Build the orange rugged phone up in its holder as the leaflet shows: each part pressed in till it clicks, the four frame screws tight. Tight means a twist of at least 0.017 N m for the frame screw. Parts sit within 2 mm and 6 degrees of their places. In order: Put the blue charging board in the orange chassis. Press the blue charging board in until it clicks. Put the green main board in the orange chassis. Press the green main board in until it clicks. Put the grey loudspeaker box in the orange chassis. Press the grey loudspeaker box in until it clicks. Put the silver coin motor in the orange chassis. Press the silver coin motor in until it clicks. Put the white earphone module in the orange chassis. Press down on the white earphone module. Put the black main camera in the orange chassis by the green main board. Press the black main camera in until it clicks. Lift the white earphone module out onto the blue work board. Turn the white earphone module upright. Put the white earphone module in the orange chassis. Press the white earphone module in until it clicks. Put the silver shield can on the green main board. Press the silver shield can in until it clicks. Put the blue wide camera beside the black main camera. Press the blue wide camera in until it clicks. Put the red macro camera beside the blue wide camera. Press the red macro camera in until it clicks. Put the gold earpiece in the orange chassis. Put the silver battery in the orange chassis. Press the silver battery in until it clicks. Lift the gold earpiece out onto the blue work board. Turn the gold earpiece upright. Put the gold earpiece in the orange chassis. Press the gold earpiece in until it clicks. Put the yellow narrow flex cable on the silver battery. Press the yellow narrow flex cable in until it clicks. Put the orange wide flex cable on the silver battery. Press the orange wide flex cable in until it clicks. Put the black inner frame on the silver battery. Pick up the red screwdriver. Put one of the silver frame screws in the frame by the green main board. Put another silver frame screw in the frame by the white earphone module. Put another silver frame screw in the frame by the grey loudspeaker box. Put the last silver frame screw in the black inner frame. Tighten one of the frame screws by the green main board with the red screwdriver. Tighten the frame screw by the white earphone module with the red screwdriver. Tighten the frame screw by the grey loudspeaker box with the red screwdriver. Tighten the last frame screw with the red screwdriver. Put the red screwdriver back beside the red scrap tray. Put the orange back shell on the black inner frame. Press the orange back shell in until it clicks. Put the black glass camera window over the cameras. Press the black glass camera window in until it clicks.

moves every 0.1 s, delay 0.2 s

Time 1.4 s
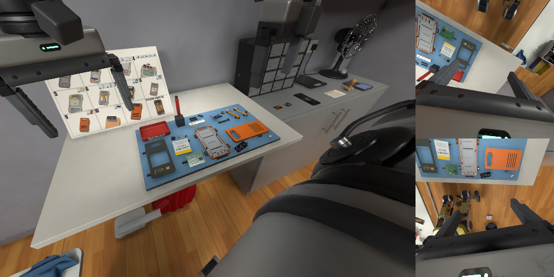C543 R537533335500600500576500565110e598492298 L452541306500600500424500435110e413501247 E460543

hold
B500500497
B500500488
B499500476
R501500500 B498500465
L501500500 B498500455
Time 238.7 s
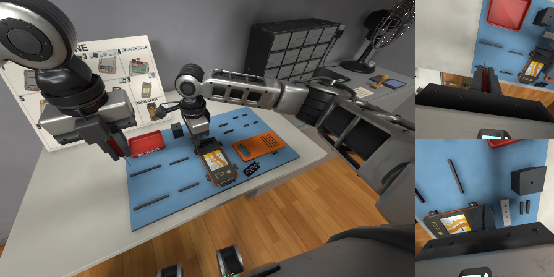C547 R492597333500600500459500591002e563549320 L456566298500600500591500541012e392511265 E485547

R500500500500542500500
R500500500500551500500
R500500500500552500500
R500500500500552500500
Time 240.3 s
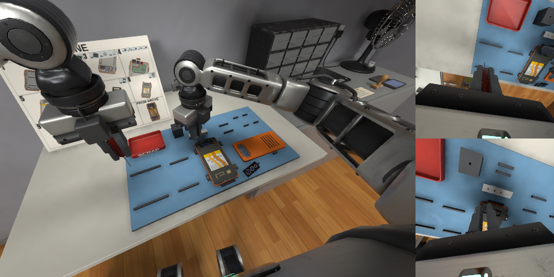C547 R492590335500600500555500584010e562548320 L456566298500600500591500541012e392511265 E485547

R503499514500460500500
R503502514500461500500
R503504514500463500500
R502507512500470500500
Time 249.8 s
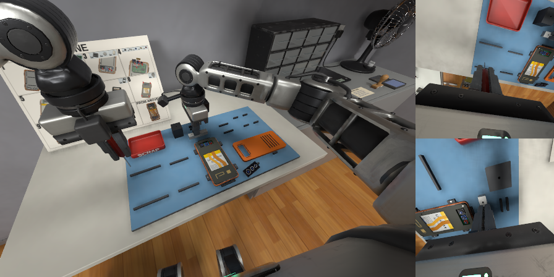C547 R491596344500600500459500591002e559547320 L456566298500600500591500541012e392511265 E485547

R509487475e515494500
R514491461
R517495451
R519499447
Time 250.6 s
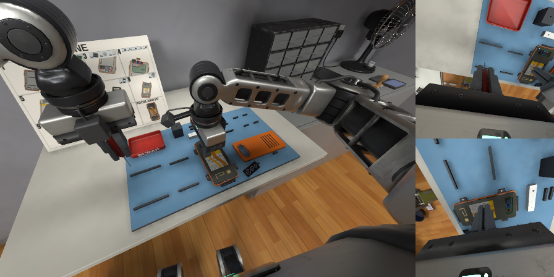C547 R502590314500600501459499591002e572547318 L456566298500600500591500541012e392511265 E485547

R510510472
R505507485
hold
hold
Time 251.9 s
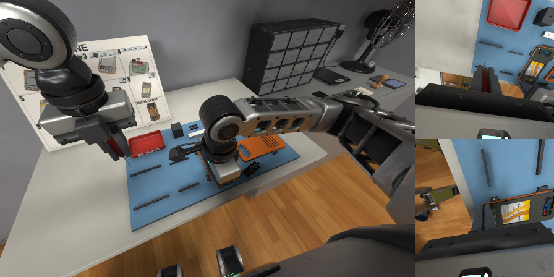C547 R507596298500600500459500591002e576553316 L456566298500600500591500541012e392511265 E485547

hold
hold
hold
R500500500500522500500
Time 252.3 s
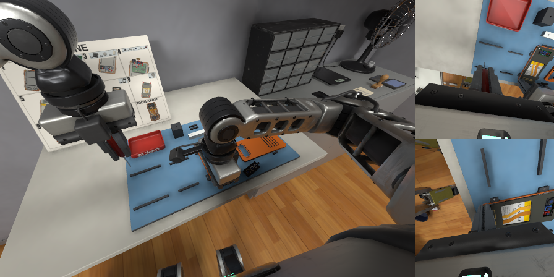C547 R507597298500600500459500591002e576553316 L456566298500600500591500541012e392511265 E485547

R500500500500544500500
R500500500500552500500e500496501
R500500500500552500500e501492502
R500500500500552500500
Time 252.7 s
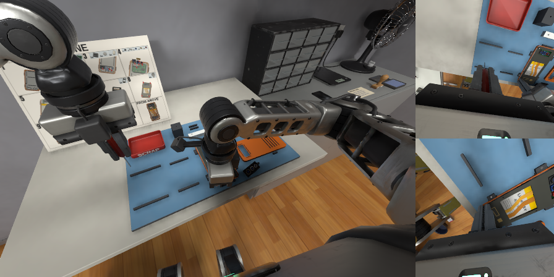C547 R507597298500600500501500600002e576555315 L456566298500600500591500541012e392511265 E485547

R500500500500549500510
R500500500500531500508
R500500500500511500500
hold
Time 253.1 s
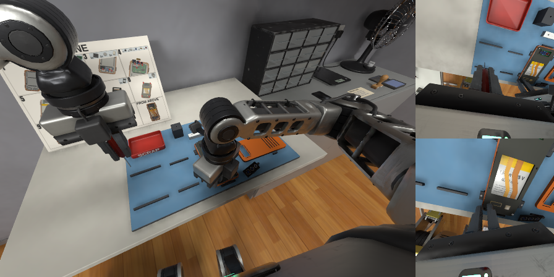C547 R507597298500600500568500574012e576555315 L456567298500600500591500541012e392511265 E485547

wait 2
R500498500
R500492500e499489504
R499487502500499500500e499480507
R495485512500493500500e497480507
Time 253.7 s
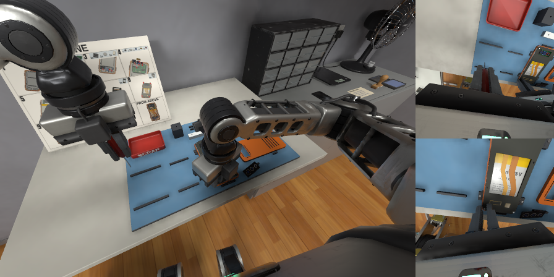C547 R507597298500600500570500571010e576555315 L456567298500600500591500541012e392511265 E485547

R490486524500484500500
R483489537500472500500
R479492547500462500500
R478495551500458500500
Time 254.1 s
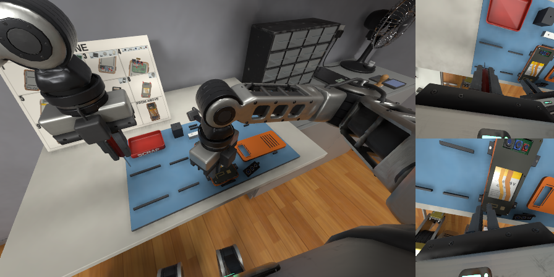C547 R505590304500600500561500579010e575547318 L456566298500600500591500541012e392511265 E485547

R478499551500457500500
R478503550501458501500
R479505548501461501500
R484508539501471500500
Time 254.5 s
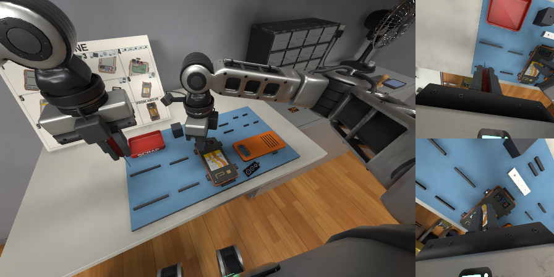C547 R496588325501600499506501600010e567543320 L456566298500600500591500541012e392511265 E485547

R488510527501481500500
R494507514501491500500
R498502505501497500500
R500500501
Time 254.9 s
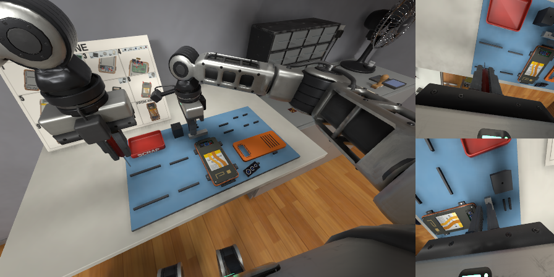C547 R488591342500600499461501592010e557542321 L456566298500600500591500541012e392511265 E485547

hold
R500501500
R500506500
R500511500
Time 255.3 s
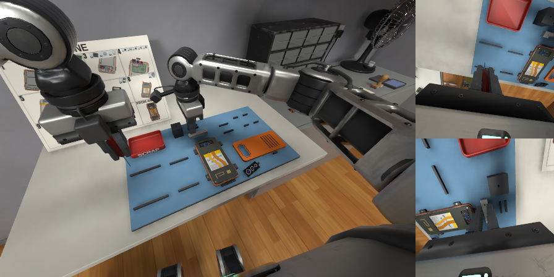C547 R488592343500600500459500591010e556542322 L456566298500600500591500541012e392511265 E485547

R500510500
R500507500
hold
R500501500
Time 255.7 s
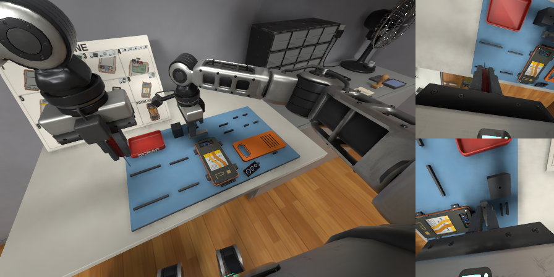C547 R488595343500600500459500591010e556544321 L456566298500600500591500541012e392511265 E485547

R500500500500500500489
hold
hold
hold
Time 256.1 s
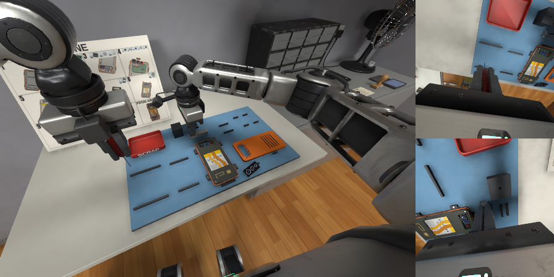C547 R488596343500600500459500591002e556544321 L456566298500600500591500541012e392511265 E485547

R500501499
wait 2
R500495499
R502489499e503492501
R510483498e511490501
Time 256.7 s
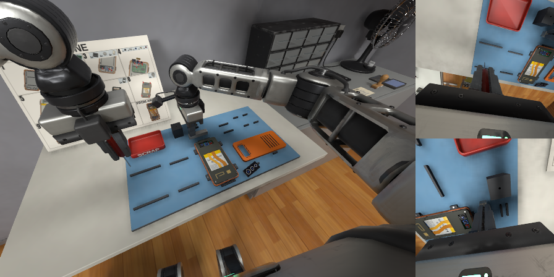C547 R488596343500600500459500591002e556544321 L456566298500600500591500541012e392511265 E485547

R521485496e521492500
R533493494
R540502492
R534509493
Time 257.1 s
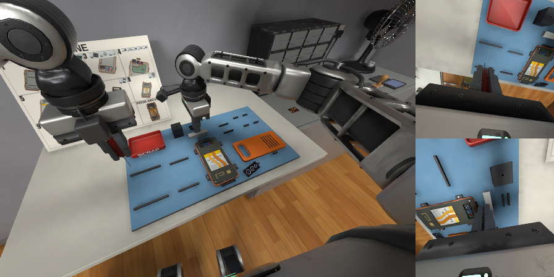C547 R494590342500600500459500591002e561541321 L456566298500600500591500541012e392511265 E485547

R523512496
R511509498
R503503499
hold
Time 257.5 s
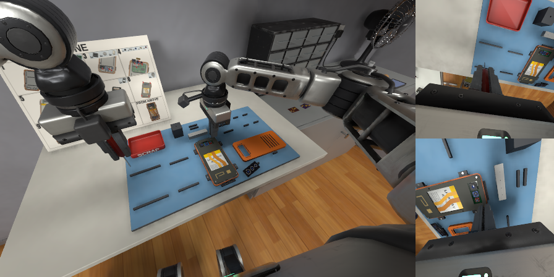C547 R507594339500600500459500591002e575542319 L456566298500600500591500541012e392511265 E485547

hold
R500503500
R500505500
R500505500
R500504501
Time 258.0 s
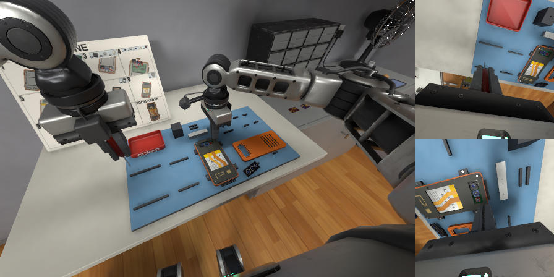C547 R507594339500600500459500591002e576543318 L456566298500600500591500541012e392511265 E485547

R500503500
R500503500
R500502500
R500503500
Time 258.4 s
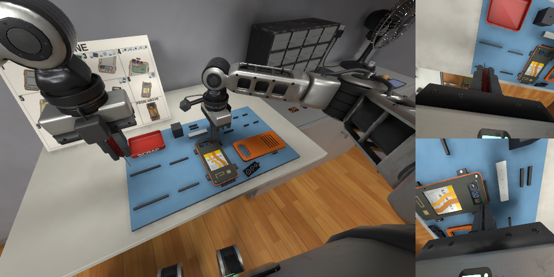C547 R507596339500600500459500591002e576544318 L456566298500600500591500541012e392511265 E485547

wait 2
R500501500
hold
R501501500
R501501501
hold
R500501501
R499501501
hold
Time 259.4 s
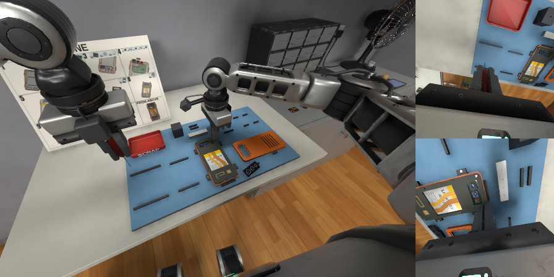C547 R507596340500600500459500591002e576544318 L456566298500600500591500541012e392511265 E485547

R499502500
R499502499
hold
R499502498
R500502498
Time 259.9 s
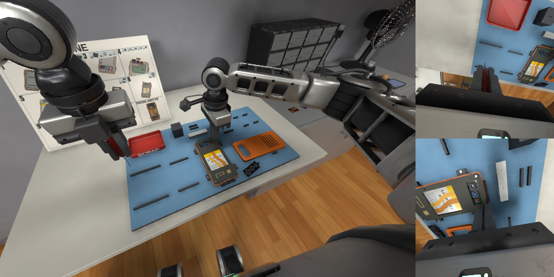C547 R507596340501600500459500591002e576544318 L456566298500600500591500541012e392511265 E485547

R501502499
hold
R501502500
R501501501
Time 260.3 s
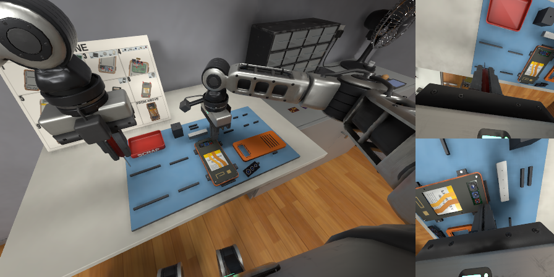C547 R507596339500600500459500591002e576544318 L456566298500600500591500541012e392511265 E485547

R501500501
R500500501
hold
R499500500
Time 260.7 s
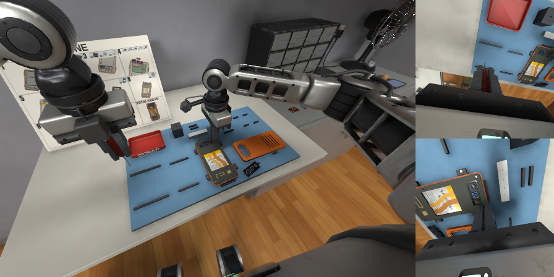C547 R507597339500600500459500591003e576544318 L456566298500600500591500541012e392511265 E485547

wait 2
R500500500500523500500
R500500500500545500500
R500500500500552500500e501503499
R499500500500552500500
R500500500500552500500
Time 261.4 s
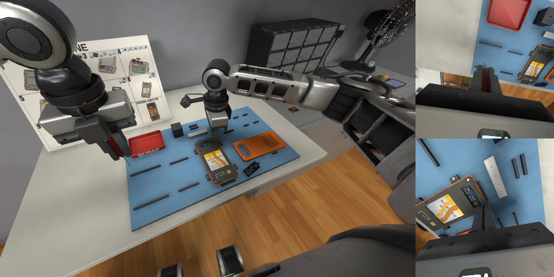C547 R507597339500600500491500600003e576545318 L456566298500600500591500541012e392511265 E485547

R500500500500549500510
R500500500500531500508
R500500500500511500500
hold
